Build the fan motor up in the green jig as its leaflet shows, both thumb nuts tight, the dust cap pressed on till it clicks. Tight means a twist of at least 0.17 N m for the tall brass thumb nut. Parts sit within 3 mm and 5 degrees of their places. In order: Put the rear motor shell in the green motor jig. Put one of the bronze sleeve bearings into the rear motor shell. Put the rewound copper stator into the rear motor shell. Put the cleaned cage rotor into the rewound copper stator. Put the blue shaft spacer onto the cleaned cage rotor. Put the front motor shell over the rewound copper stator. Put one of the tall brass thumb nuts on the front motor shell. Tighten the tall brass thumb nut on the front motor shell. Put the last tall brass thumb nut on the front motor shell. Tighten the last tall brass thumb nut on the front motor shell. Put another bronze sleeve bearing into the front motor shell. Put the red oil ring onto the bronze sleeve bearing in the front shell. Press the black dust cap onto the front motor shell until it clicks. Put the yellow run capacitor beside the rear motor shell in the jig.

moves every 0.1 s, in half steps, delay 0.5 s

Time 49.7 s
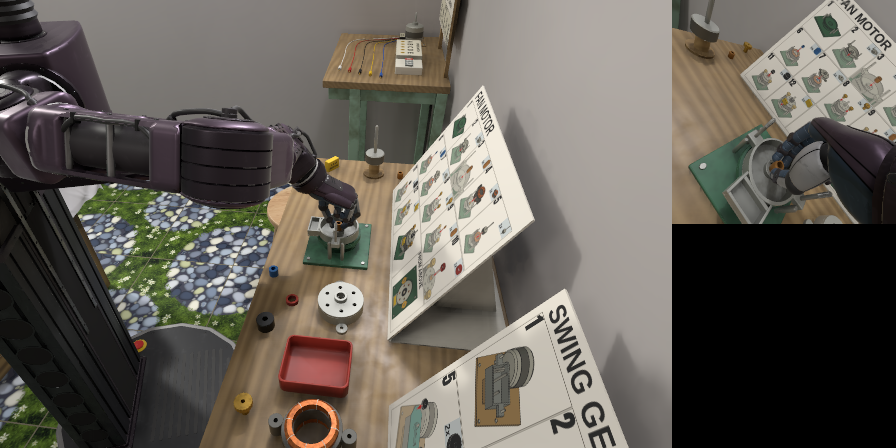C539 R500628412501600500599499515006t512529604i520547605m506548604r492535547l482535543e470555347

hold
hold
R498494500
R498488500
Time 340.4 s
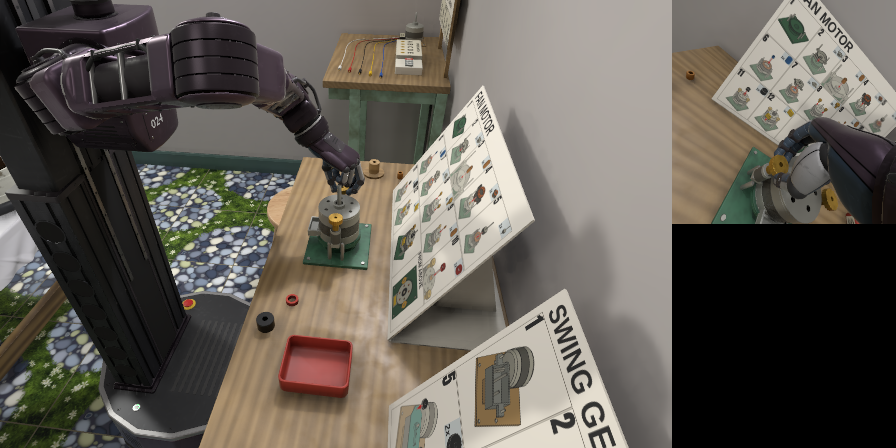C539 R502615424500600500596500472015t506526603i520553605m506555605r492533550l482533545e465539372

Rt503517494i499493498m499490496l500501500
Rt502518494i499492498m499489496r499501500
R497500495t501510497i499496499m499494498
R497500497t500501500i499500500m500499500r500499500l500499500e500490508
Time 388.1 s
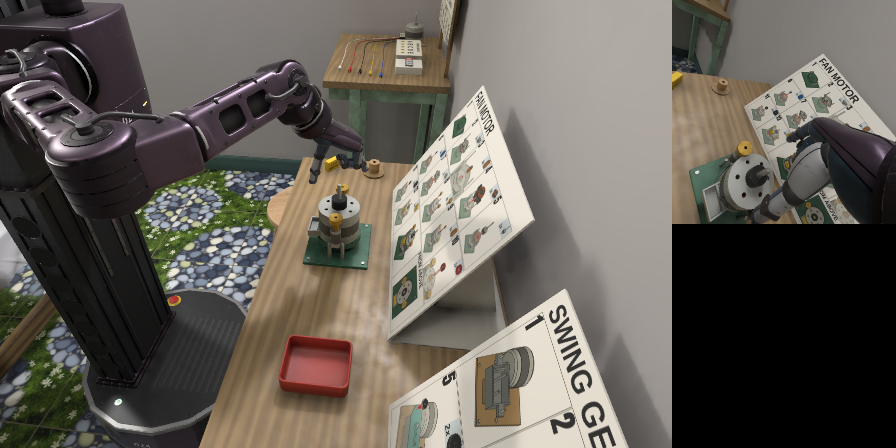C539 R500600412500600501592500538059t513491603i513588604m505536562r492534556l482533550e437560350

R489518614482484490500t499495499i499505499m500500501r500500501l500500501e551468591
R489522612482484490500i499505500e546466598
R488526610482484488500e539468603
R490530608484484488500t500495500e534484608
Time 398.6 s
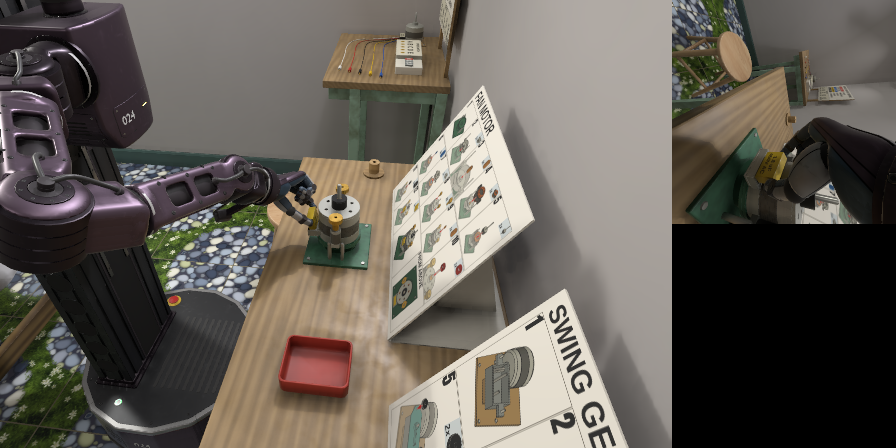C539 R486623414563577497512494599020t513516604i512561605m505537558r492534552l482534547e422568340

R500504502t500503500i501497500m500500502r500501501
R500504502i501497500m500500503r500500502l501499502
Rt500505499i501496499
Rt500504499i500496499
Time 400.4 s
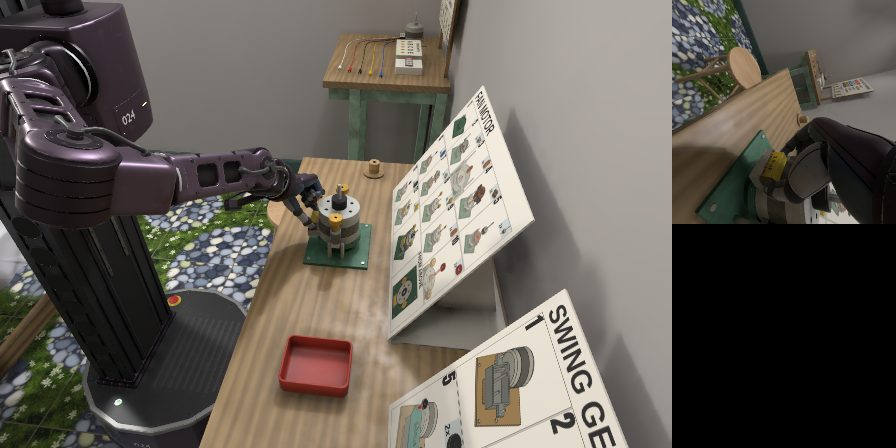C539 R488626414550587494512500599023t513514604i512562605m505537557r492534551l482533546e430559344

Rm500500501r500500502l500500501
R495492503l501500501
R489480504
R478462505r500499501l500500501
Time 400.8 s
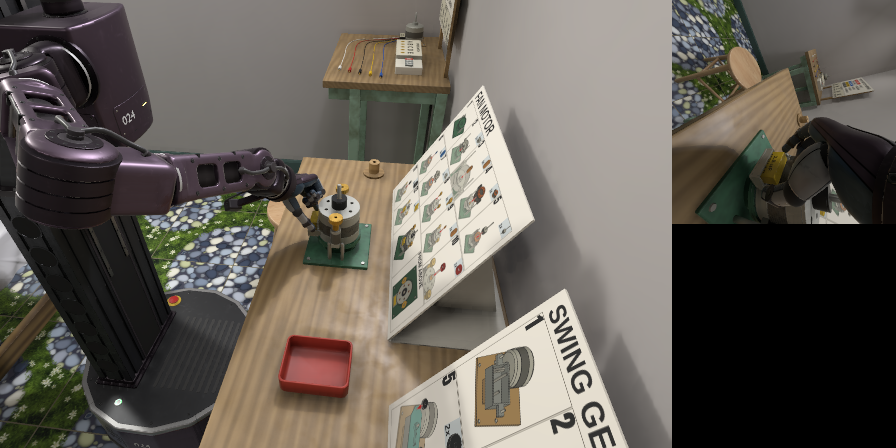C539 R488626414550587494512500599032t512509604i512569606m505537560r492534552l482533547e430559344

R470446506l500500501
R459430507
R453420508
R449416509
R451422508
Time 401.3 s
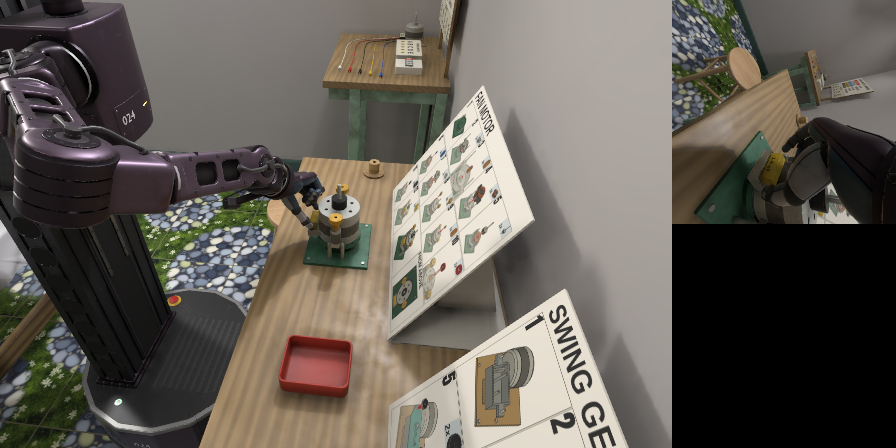C539 R487624414550587494512500599032t512509604i512570606m505537562r492534555l482533549e429558344

R459436507e469466491
R470450506e477472495
R480468506e484482497
hold
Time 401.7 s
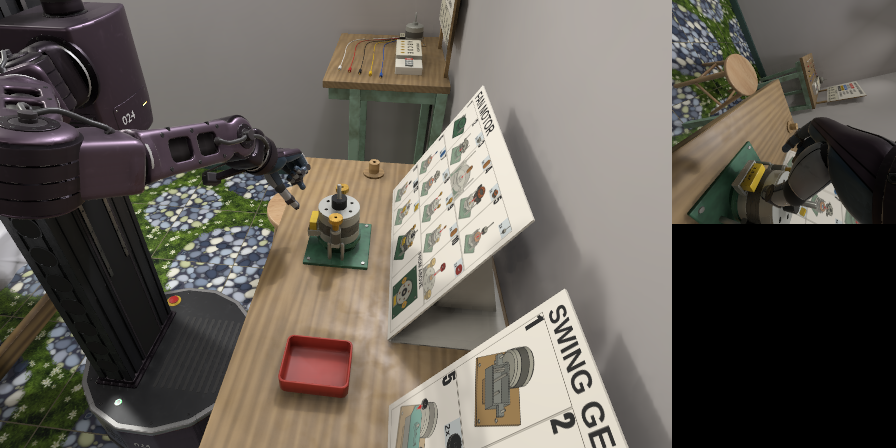C539 R480611415550586494512500599032t512509604i512570606m505537562r492533556l482533550e423552341

hold
hold
hold
hold
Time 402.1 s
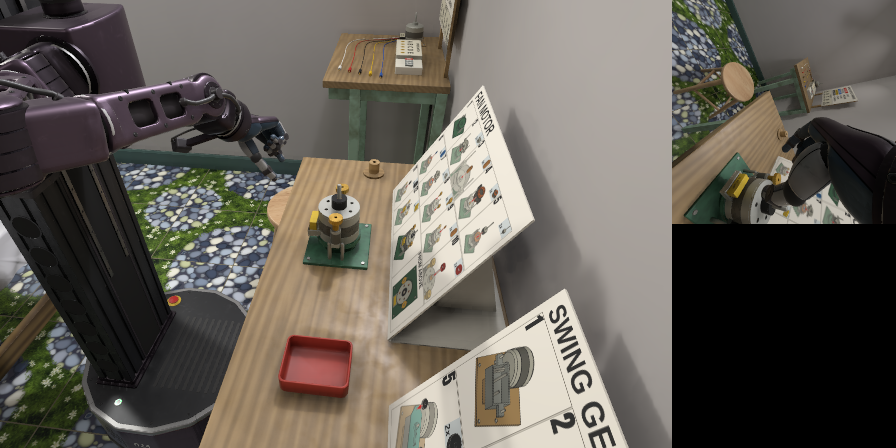C539 R471598416550586494512500599032t512509604i512570606m505537562r492533556l482533550e417546338

hold
hold
hold
hold
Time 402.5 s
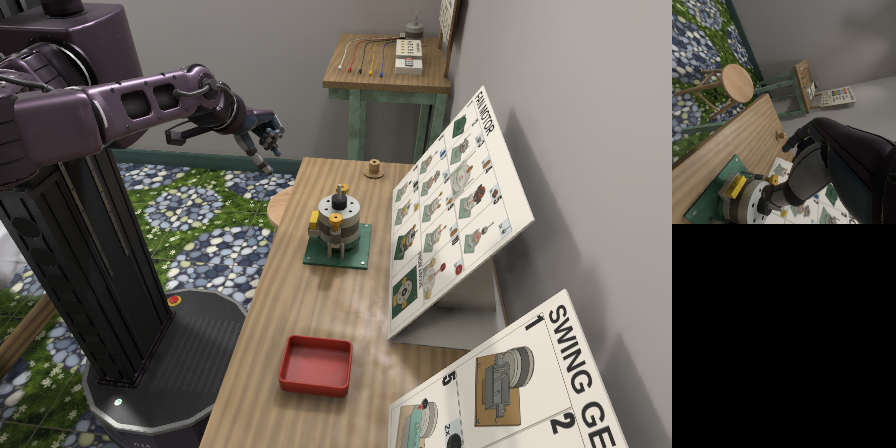C539 R470596416550587494512500599032t512509604i512570606m505537562r492533556l482533550e416545338

hold
hold
hold
hold
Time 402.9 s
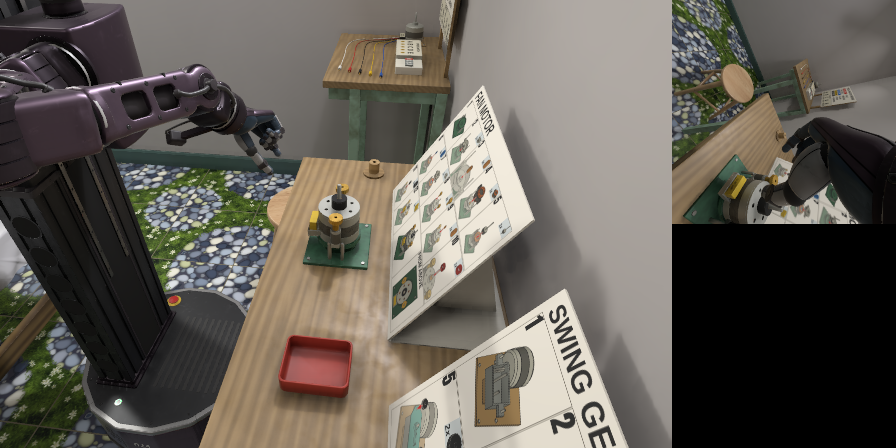C539 R470596416550587494512500599032t512509604i512570606m505537562r492533556l482533550e416545338

hold
hold
hold
hold
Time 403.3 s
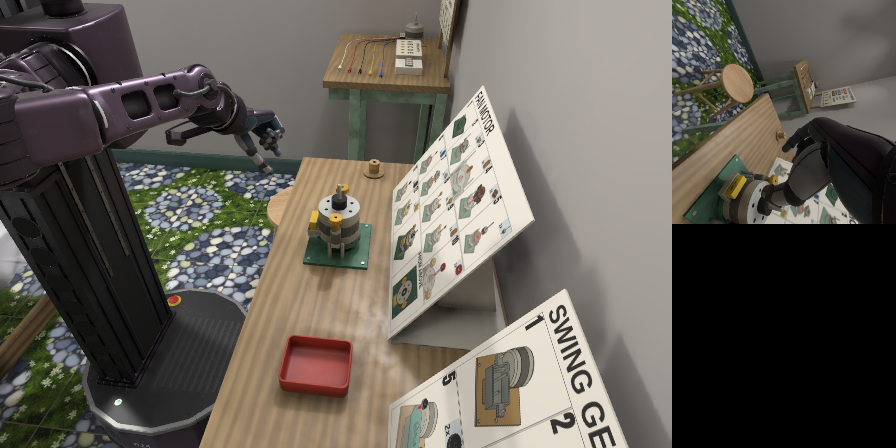C539 R470596416550587494512500599032t512509604i512570606m505537562r492533556l482533550e416545338

done
